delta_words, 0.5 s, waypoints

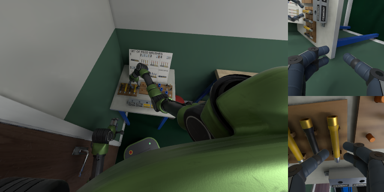R -93 787 555, -3 98 -21, 99 0 -12, 26, tips 0 -22 145, 12 21 147, -12 21 147. L -207 731 191, 5 66 75, -4 75 -66, 26, tips 0 22 145, 12 -21 147, -12 -21 147. Base. Head -22 60. Camera 845, 0 87 50, 100 0 0

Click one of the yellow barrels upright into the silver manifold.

R down 29 away 1 open 1t500500500i500500500m500500500 L right 0 open 1t500500500i500500500m500500500 B500500500 E501499
